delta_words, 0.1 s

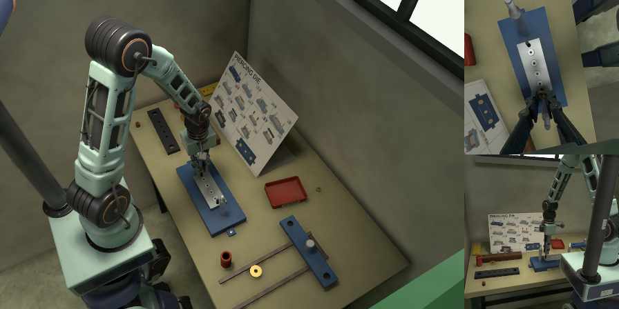R -89 994 689, 0 100 0, -88 0 -47, 16. Base. Camera 1099, 1 80 60, 100 -2 0

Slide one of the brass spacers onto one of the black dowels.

R down 7 tipaway 0 close 16
